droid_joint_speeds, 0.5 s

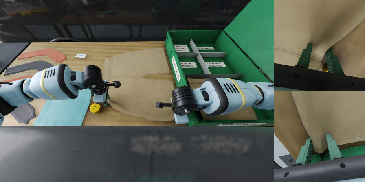R joints 94 44 -100 133 -116 95 0, 321 -204 16, 1 -21 -98, 100 1 1, 32. L joints 88 43 -85 116 -112 87 -17, 414 172 14, 1 0 -100, -100 -2 -1, 32. Torso joints 440. Base. Head 0 58. Camera 163 0 518, 53 0 -85, 0 -100 0

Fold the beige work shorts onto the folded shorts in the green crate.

[0.05, 0.00, -0.02, -0.05, 0.04, -0.04, -0.05, 0.86, 0.01, -0.02, 0.01, -0.07, 0.02, -0.01, -0.06, 0.86, 0.000, 0.000, 0.000, 0.000, 0.00, 0.00]
